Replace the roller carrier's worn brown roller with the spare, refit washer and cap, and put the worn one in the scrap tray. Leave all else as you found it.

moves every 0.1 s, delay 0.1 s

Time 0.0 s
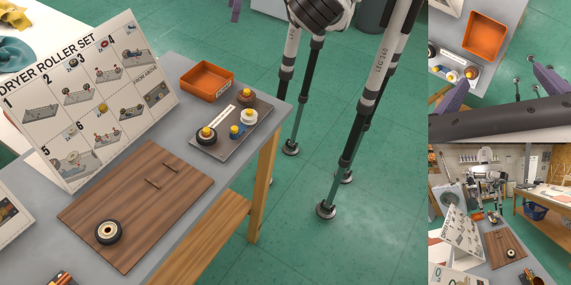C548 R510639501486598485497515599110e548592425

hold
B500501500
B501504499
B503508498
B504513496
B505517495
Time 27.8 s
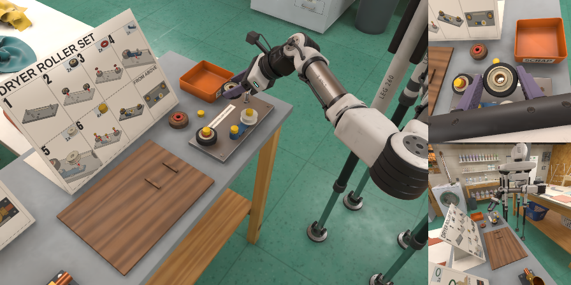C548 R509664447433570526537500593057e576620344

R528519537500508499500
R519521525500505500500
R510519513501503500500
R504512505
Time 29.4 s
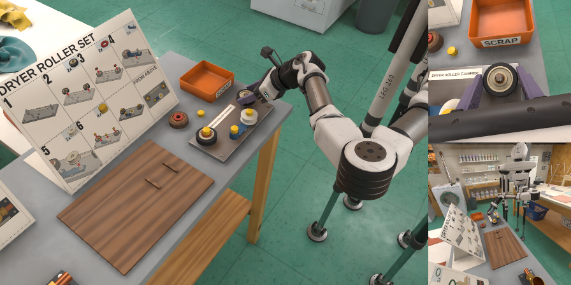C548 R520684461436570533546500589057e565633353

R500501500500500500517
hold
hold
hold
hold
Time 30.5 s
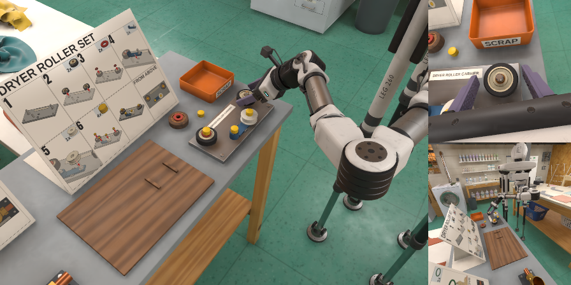C548 R520682460436570533546500589074e566632352

R499480500
R491478496500498500500
R481480491500496500468
R468485485500493499500
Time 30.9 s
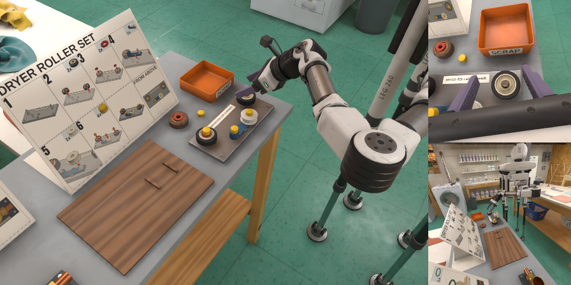C548 R517674459436570532545500590074e566626352

R458491480500491499500e501493500
R452495478499490499500e498495502
R450498477499490499500e496496505
R450501477500490499500
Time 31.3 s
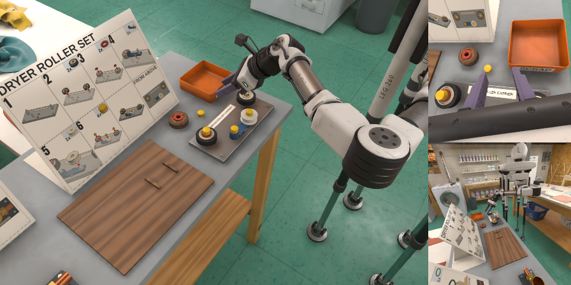C548 R499670451433571523533500595042e566623352

R451504477500490499500
R455510479500491499500
R462515482500492500500
R475518488500495500500
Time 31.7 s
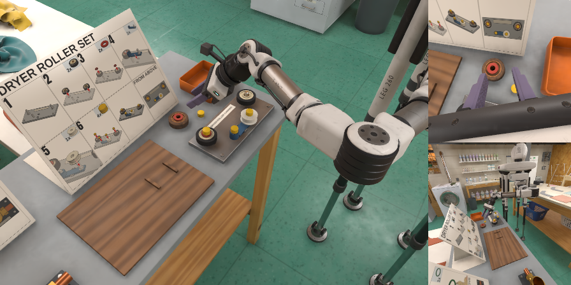C548 R479673441432572513519500598042e564625355

R487517494500497500500
R495511498
hold
hold
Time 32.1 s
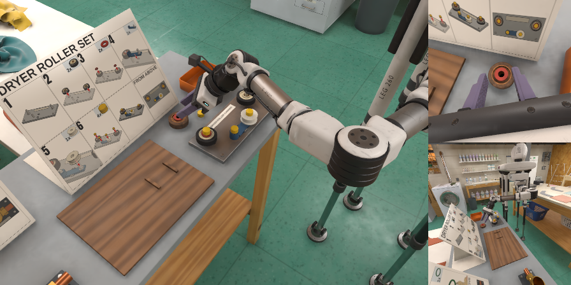C548 R474679439432572511515500599042e562629357

hold
R495504501
R490508502
R490511502
R492511501
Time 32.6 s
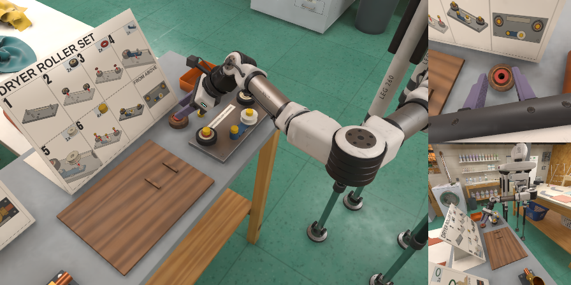C548 R472680439432572511515500599042e561630358

R495510501e497501504
R497508501e497501501
R499505500
hold
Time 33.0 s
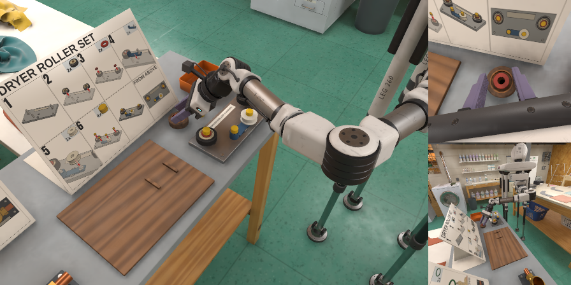C548 R469685440432572511515500599042e559632360

hold
R501500500500500500481
hold
R500500500
hold
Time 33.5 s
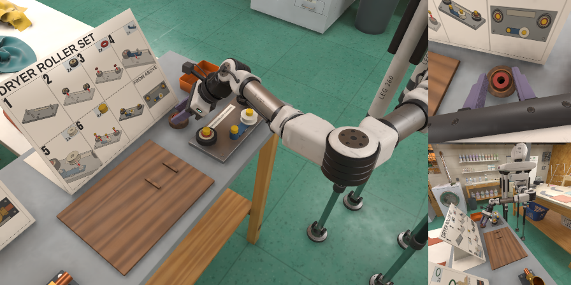C548 R469685440432572511515500599042e559632360

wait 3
R500500500500500500495
hold
hold
R500494500
R501487500
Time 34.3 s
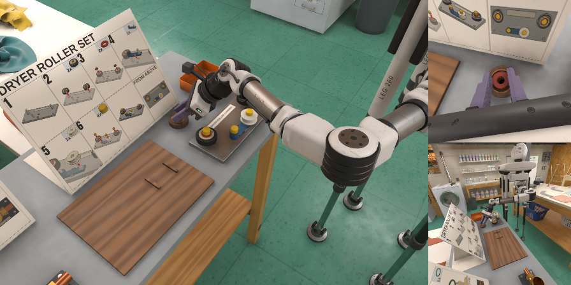C548 R469685440432572511515500599026e559632360

R503479501
R508474504500501500500
R520473509500503500500
R532475513499505500500
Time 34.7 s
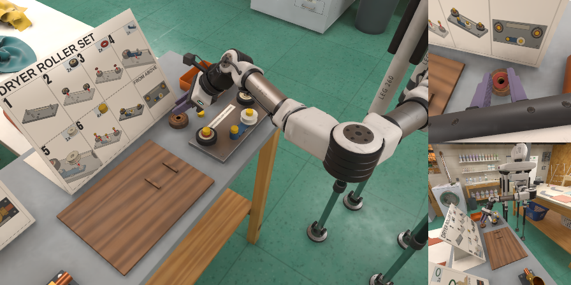C548 R471677440432572511516500599026e560628359

R541483516499506500500
R545490519500506500500e507490493
R547496520500506500500e506491494
R548499520500506500500
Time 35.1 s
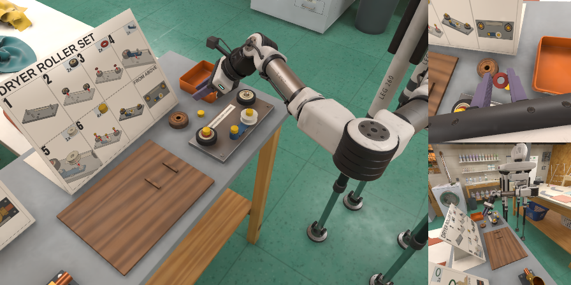C548 R487669447432572516524501597026e563623356

R548502519500506499500
R547504519500507499500
R543507518500506500500
R538510516500505500500
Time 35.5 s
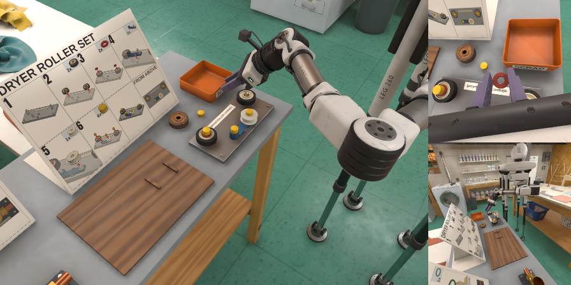C548 R507670455434572522533501595026e565621355

R526513511500504499500
R515514506
R506509503500501500500
R502504501
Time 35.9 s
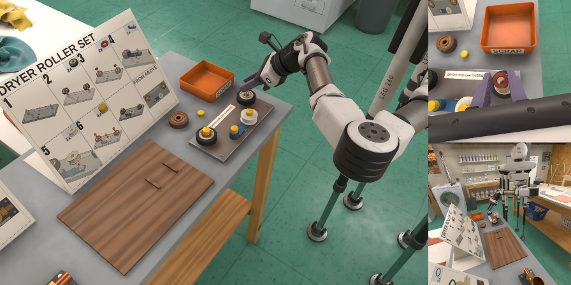C548 R519674460436572526538500593026e563624356

hold
hold
R499505500e500499499
R499510500
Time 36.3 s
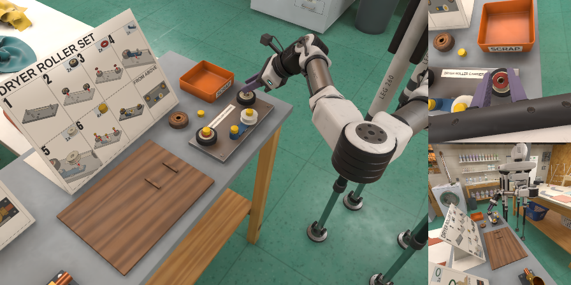C548 R520675461436572526538500592026e563625356

R500512500
R500511500
R500507500
hold
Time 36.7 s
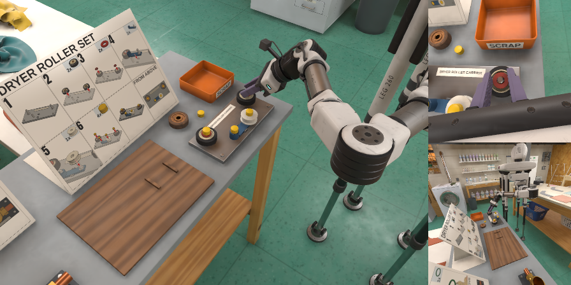C548 R520680461436572526538500592026e562627356

hold
hold
R500501500500500500514
hold
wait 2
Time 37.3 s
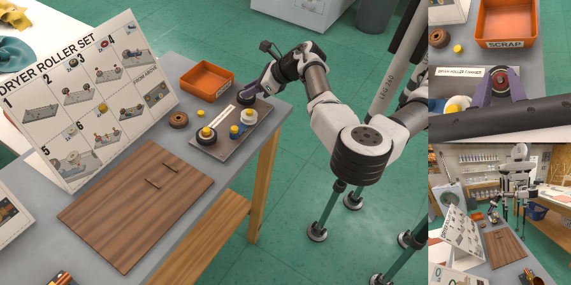C548 R519680461436572526538501592026e562627356

hold
hold
hold
hold
R500492499
